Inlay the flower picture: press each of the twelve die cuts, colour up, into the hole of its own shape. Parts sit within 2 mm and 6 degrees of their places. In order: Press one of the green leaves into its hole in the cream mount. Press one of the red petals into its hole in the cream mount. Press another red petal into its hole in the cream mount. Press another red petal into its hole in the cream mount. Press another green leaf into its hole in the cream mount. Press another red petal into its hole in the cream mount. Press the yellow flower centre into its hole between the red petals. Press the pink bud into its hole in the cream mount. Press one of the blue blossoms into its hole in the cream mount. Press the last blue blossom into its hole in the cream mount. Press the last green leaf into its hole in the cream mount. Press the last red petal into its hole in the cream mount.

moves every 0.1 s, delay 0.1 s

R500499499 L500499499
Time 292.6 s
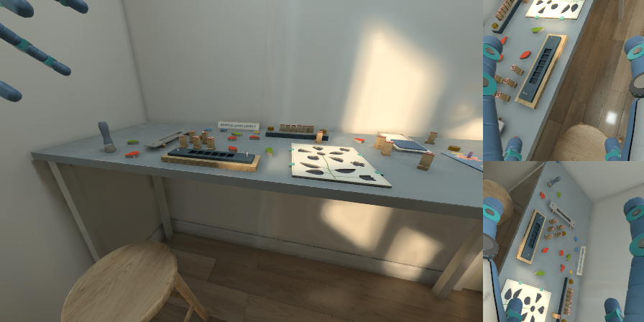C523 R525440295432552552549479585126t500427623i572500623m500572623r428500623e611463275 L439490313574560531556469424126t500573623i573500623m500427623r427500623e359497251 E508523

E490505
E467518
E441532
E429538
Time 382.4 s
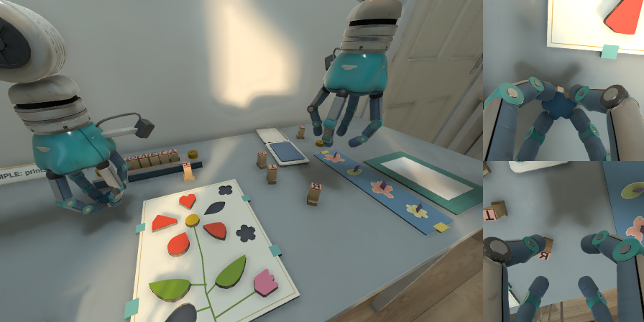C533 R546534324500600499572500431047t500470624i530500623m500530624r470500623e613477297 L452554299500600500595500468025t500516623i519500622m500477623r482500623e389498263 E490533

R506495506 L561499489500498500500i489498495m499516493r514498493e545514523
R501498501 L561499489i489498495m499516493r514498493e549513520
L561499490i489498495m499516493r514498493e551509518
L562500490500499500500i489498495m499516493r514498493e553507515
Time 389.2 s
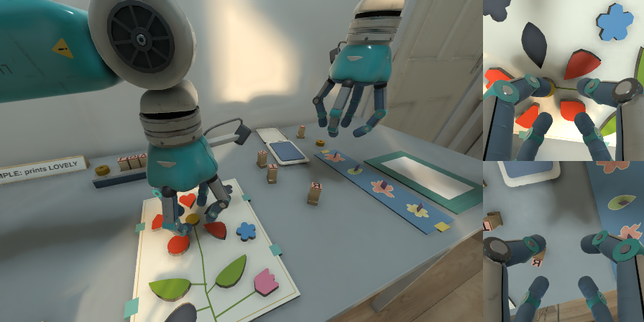C533 R548533325500600500572500431047t500470624i530500623m500530624r470500623e614476296 L480554292500600500598500478037t500526623i525500623m500475623r475500623e413503273 E490533

L440499503500494501500m500499500
L439499503500493500500
L439499504500493500500
L439499504500494500500
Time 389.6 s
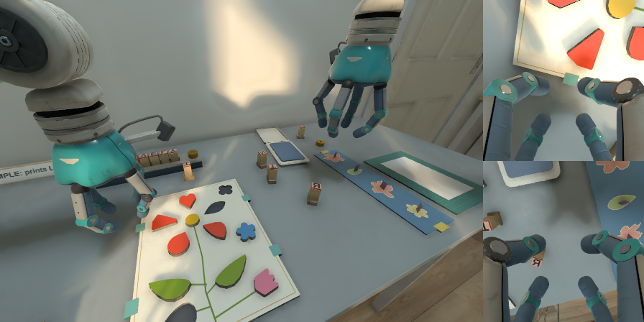C533 R548533325500600500572500431047t500470624i530500623m500530624r470500623e613476296 L450554294500600500599500490039t500526623i526500623m500474623r474500623e386500259 E490533

L440498503500494500500
L439498503500494501500
L439499503500493501500
L440499504500493500500
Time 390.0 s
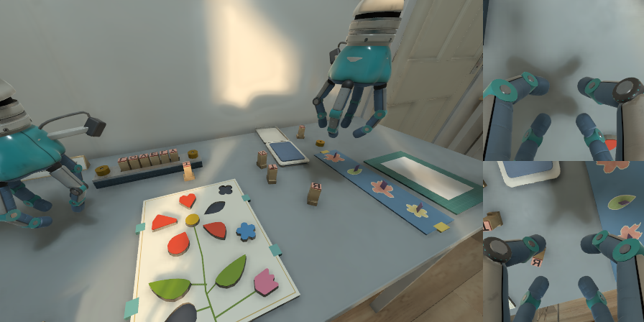C533 R548533325500600500572500431047t500470624i530500623m500530624r470500623e613476296 L423554296500600500600500499039t500526623i526500623m500473623r474500623e371494245 E490533

L440498504500494500500
L439498503500494500500
L439499503500494500500
L439499503501494500500
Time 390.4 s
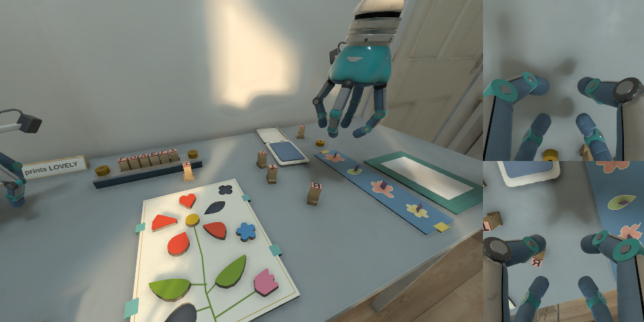C533 R548533325500600500572500431047t500470624i530500623m500530624r470500623e613476296 L396554297500600499600500508039t500526623i526500623m500473623r474500623e363488234 E490533

L439499504501493501500
L440499504500493501500
L442500503500494500500
L453504502500495500500
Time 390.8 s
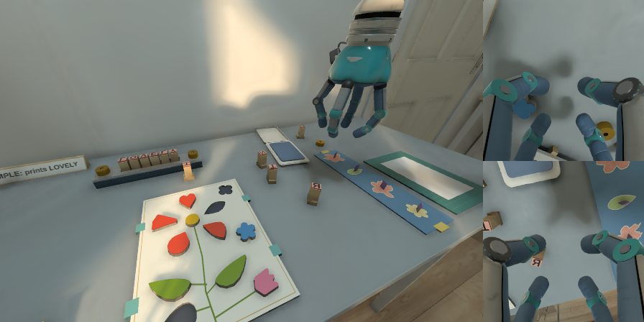C533 R548533325500600500572500431047t500470624i530500623m500530624r470500623e613476296 L373554299500600500598500517039t500526623i526500623m500473623r474500623e361485230 E490533

L468506501500496501500
L485504500
L496500500
hold
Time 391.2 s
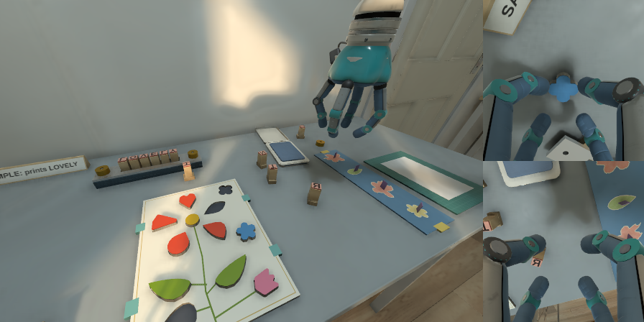C533 R548533325500600500572500431047t500470624i530500623m500530624r470500623e613476296 L361556300500600500598501522039t500526623i526500623m500473623r474500623e361485229 E490533

hold
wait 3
L501498500
hold
L501499499
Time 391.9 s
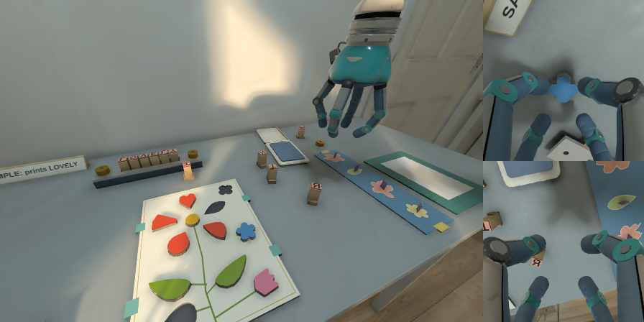C533 R548533325500600500572500431047t500470624i530500623m500530624r470500623e613476296 L361556300499600500598501522039t500526623i526500623m500473623r474500623e361485229 E490533

hold
hold
L500506499t500496500i495500500m500505500r505500500
L500514499501500499500
L500515499t500496500i495500500m500505500r506500500
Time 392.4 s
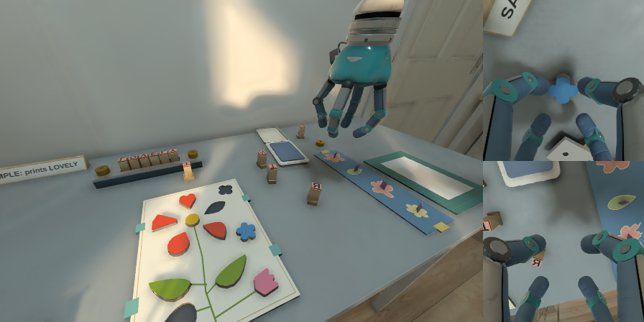C533 R548533325500600500572500431047t500470624i530500623m500530624r470500623e613476296 L362558300500600500598500522035t500524623i524500623m500475623r475500623e361487229 E490533

L500511499t500496500i495500500m500506500r506500500
L500506499t500496500i495500500m500506500r506500500
Lt500496500i495500500m500506500r506500500
Lt500496500i495500500m500506500r506500500
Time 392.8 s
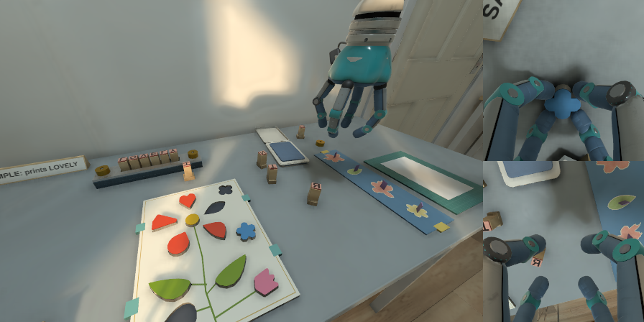C533 R548533325500600500572500431047t500470624i530500623m500530624r470500623e613476296 L362563300500600500598500522024t500519623i519500623m500482624r482500624e362489230 E490533

Lt500499500i498500499m500502499r503500499
Lt500496498i492500496m500508496r508500496
Lt500492496i487500493m500514493r514500493
Lt500490495i484500492m500516491r517500491
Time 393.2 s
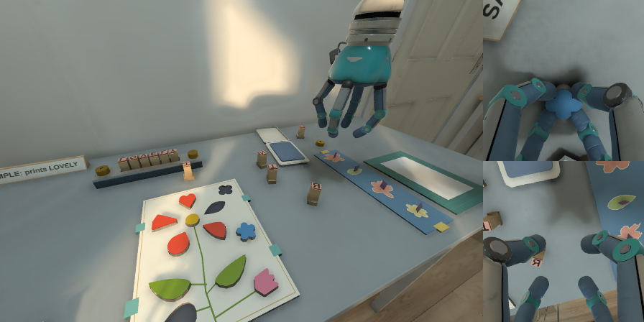C533 R548533325500600500572500431047t500470624i530500623m500530624r470500623e613476296 L362563300500600500598500522022t500518623i518500623m500483624r483500624e362489230 E490533

hold
L501496500m500515492
L504483500i486500493
L511470501t500492496
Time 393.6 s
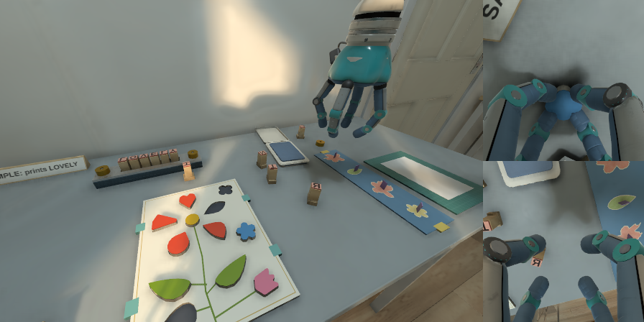C533 R548533325500600500572500431047t500470624i530500623m500530624r470500623e613476296 L362562300500600500598500522020t500517622i517500623m500484623r484500623e362487229 E490533

L531470503500501500500
L551478505
L561488507499501500500
L564495507499502500500
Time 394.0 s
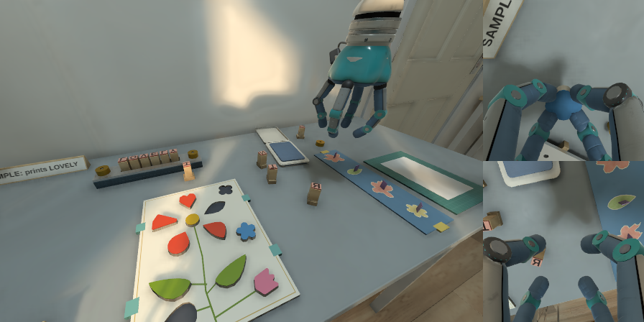C533 R548533325500600500572500431047t500470624i530500623m500530624r470500623e613476297 L375552301500600501598500521020t500517622i517500623m500484623r484500623e362484231 E490533

L565498507
L564499507500501500500
L564499507500502500500
L564499507
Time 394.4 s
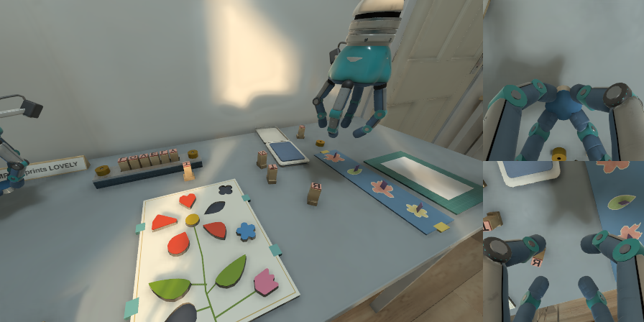C533 R548533325500600500572500431047t500470624i530500623m500530624r470500623e613476296 L406551305500600500598500518020t500517622i517500623m500484623r484500623e370490245 E490533

L564499507500501499500
L564499507500502499500
L564499507
L564498507500502500500
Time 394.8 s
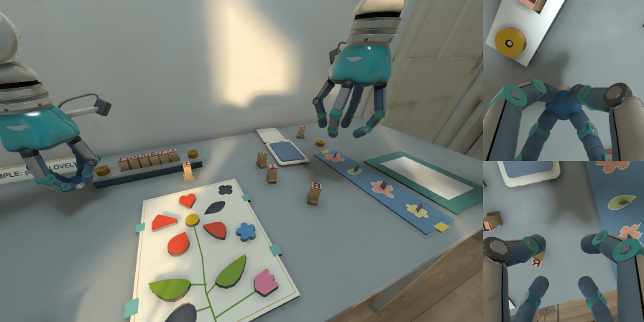C533 R548533325500600500572500431047t500470624i530500623m500530624r470500623e613476296 L434551309500600500599500516020t500517622i517500623m500484623r484500623e384495260 E490533

L564498507
L564499507500501500500
L564499507500502500500
L564499507e554504520
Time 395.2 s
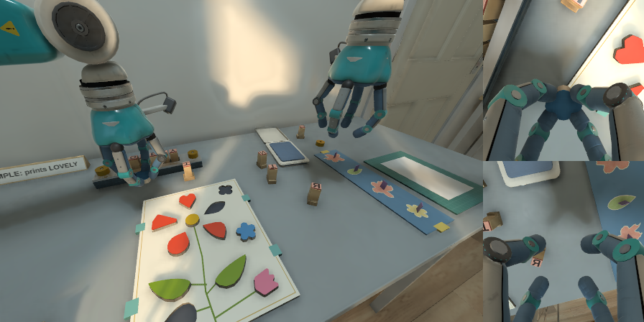C533 R548533325500600500572500431047t500470624i530500623m500530624r470500623e613476296 L459551312500600500599500514020t500517622i517500623m500484623r484500623e399497270 E490533

L564502507e557504516
L560506506500501499500e556503511
L544513504501502500500
L525517502
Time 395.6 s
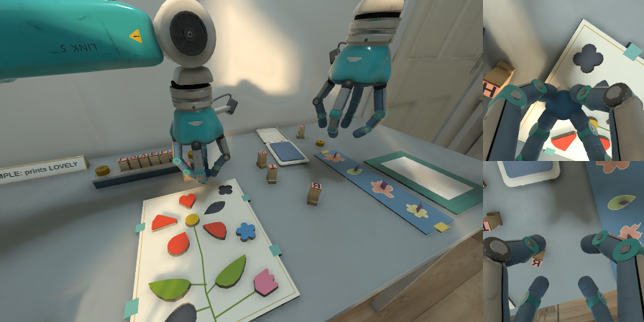C533 R548533325500600500572500431047t500470624i530500623m500530624r470500623e613476296 L489553316500600499599500511020t500517622i517500623m500484623r484500623e428498278 E490533

L510512501
L503503500500500499500
hold
hold
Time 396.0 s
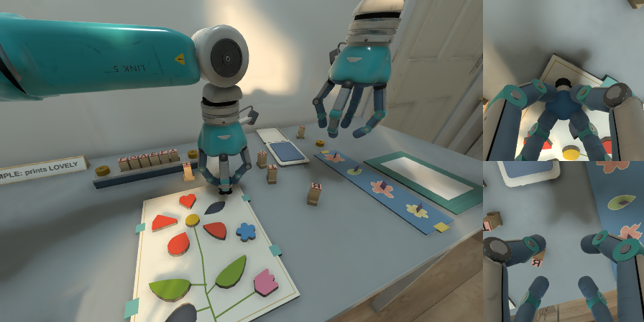C533 R548533325500600500572500431047t500470624i530500623m500530624r470500623e613476296 L493558316500600500599500511020t500517622i517500623m500484623r484500623e432500278 E490533

L499499499
hold
L499499499
L499499499
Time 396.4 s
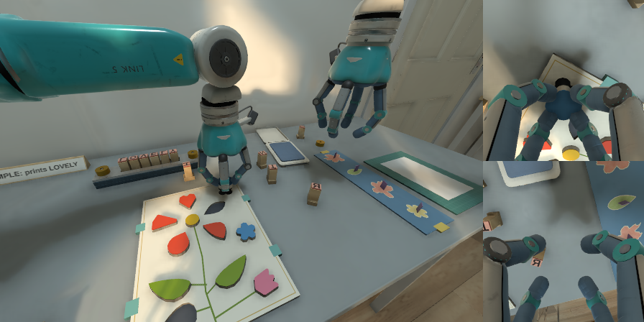C533 R548533325500600500572500431047t500470624i530500623m500530624r470500623e613476296 L493558316500600500599500511020t500517622i517500623m500484623r484500623e431500278 E490533

hold
hold
L500501499
L500505499
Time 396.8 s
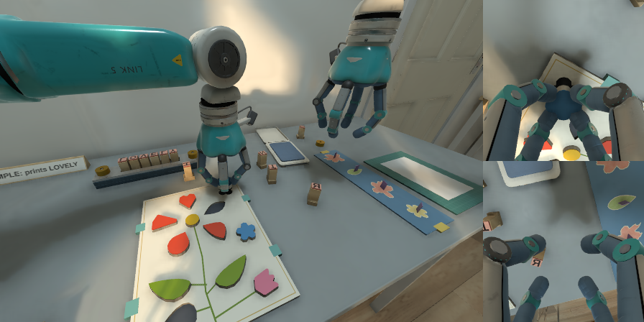C533 R548533325500600500572500431047t500470624i530500623m500530624r470500623e613476296 L492558316500600500599500511020t500517622i517500623m500484623r484500623e431500278 E490533

L500506499
L500505499
L500504499
L500503499
